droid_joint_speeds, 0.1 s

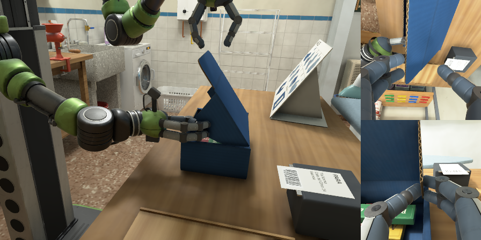R joints 12 -10 84 97 -58 -19, 587 -195 973, 100 9 -1, 9 -99 6, 0, tips 0 -5 144, 12 9 146, -12 10 145. L joints -29 24 108 -10 -85 -142, 582 -80 1153, 9 -35 -93, 99 9 6, 45, tips 0 32 145, 12 -31 146, -12 -30 147. Torso joints 740. Base. Camera 666 -734 1206, -22 90 -37, 97 25 3

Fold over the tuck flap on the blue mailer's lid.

[0.00, 0.00, 0.00, 0.00, 0.00, 0.00, 1.00, 0.000, 0.000, 0.000, 0.000, 0.000, 0.000, 0.000, 0.000, 0.000, -0.10, 0.37, -0.74, -0.29, -0.05, -0.26, 0.64, 0.000, 0.000, 0.000, 0.000, 0.000, 0.000, 0.000, 0.000, 0.000, 0.000, 0.000, 0.000, 0.00]
